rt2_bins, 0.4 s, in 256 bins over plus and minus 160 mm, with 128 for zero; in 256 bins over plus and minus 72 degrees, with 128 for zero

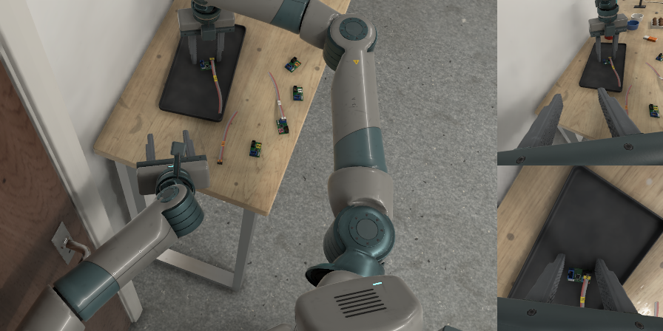R 543 -689 16, 0 0 -100, -86 -50 0, 52. L 487 -343 199, 41 -73 -55, -87 -49 -1, 60. Camera 193 192 1313, 10 -44 -89, -94 -34 7

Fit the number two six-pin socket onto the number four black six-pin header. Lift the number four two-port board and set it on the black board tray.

0 128 128 132 128 128 128 152 128 128 128 128 128 128 136
